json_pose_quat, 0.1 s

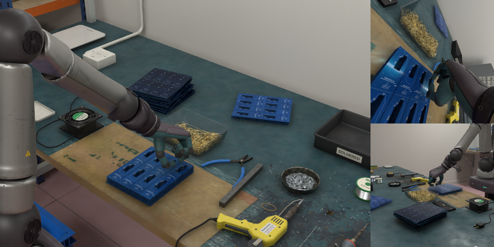R 516 -13 31, -4 -39 -92, 99 -10 0, 4, tips 18 33 106, 18 61 108, 7 44 73, -10 41 64, -22 40 57. Base. Camera -263 -746 821, 63 57 -53, 67 -74 -1
{"arm": {"position": [0.516, -0.013, 0.031], "rotation": [0.133, 0.727, 0.657, -0.147], "gripper": 0.004, "thumb": [0.018, 0.033, 0.106], "index": [0.018, 0.061, 0.108], "middle": [0.007, 0.044, 0.073], "ring": [-0.010, 0.041, 0.064], "little": [-0.022, 0.040, 0.057]}, "base": [0.000, 0.000, 0.000]}

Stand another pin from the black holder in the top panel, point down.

{"arm": {"position": [0.516, -0.013, 0.035], "thumb": [0.018, 0.033, 0.107], "middle": [0.007, 0.043, 0.074], "ring": [-0.010, 0.041, 0.066], "little": [-0.022, 0.040, 0.058]}}
